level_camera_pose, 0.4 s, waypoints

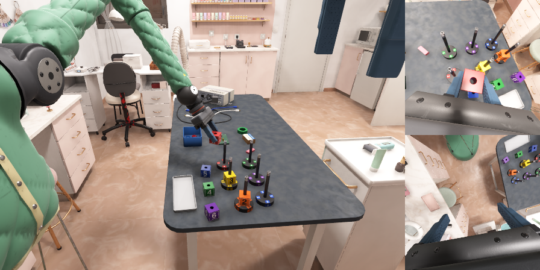R 149 36 249, 0 100 0, 6 0 100, 110. L 53 458 845, 55 80 -24, -39 -1 -92, 40. Camera 642, 0 47 88, 100 1 0
R537509312500600500506500600110 L513614461555580476461499408040

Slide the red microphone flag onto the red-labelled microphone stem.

L524616472555580476461500408025
